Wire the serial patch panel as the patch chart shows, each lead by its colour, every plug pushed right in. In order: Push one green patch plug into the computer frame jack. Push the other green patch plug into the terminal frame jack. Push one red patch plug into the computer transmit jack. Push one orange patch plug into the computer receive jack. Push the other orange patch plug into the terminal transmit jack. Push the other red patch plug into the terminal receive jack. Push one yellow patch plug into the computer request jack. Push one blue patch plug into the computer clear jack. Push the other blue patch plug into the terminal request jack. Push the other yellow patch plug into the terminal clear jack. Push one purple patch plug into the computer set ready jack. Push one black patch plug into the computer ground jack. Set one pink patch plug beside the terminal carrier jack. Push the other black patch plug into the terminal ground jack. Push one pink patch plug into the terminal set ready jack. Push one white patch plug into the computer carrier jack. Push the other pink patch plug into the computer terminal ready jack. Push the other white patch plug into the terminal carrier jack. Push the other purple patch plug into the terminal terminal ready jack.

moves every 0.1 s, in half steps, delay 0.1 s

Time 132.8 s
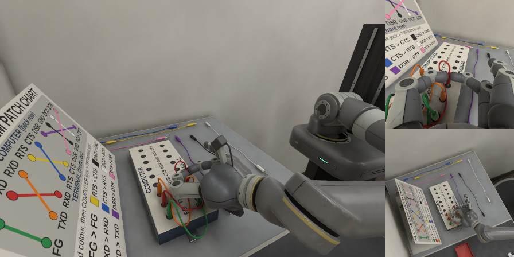C527 R497580345436534569573498568003t500485658i530595676m500511660r470595676e637565320

R501502498
hold
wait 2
R500502500
Rt500512493i500504498m500482489r500504498
Rt500519488i500505498m500472480r500505498
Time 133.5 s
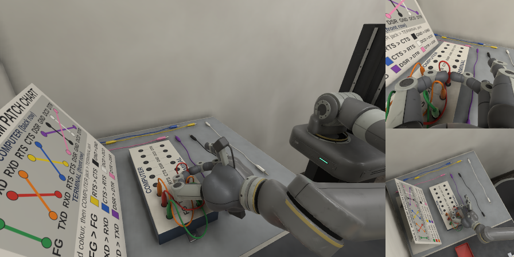C527 R497581345436534569573498568003t500485658i530595676m500511660r470595676e637566320

Rt500522485i500502499m500467474r500503499
Rt500522484i500499501m500466473r500499500
Rt500523484i500497501r500497501
R500504500i500497501m500465472r500497501
R500506500r500498501
R501510498
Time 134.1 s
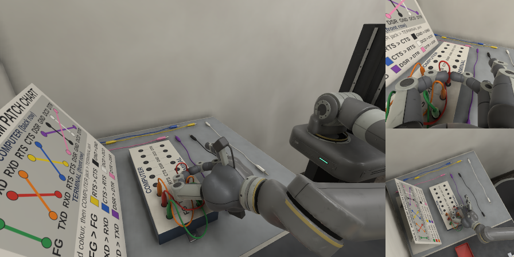C527 R497581345436534569573498568002t500485659i530596676m500511661r470596675e637566320

R501514498
R500514500
R502516501
R500520500
R500524500
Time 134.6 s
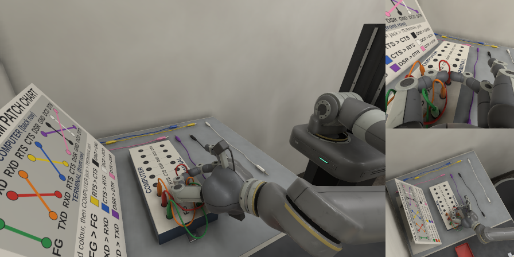C527 R497582345436534569573498569002t500485659i530595676m500511661r470595676e638567320

R500524500
R502524501
R503526502
R502526501
R498526499t500524483i500499501
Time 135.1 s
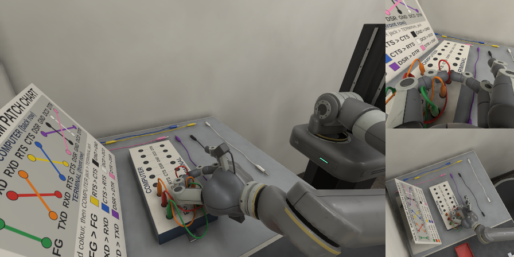C527 R498583345435533569573498569002t500485659i530595676m500510661r470595676e638568320

hold
R500526500
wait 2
R500522500t500522485i500503498m500468475r500503499
R500516500t500511492i500515492m500482487r500514493
R500512500t500499498i500524486m500500497r500521488
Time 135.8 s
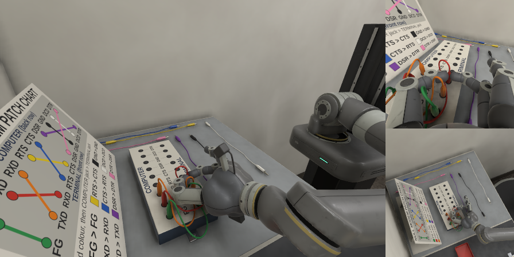C527 R497583345436533569573498569002t500485659i530595676m500510661r470595676e637568320

R500506500t500495499i500522486m500508499r500516490
Rt500494499i500516489m500509499r500516489
R502500501t500494500m500509501r500512490
R507488500i500509492m500504501
R514476501t500497500i500505496m500500501
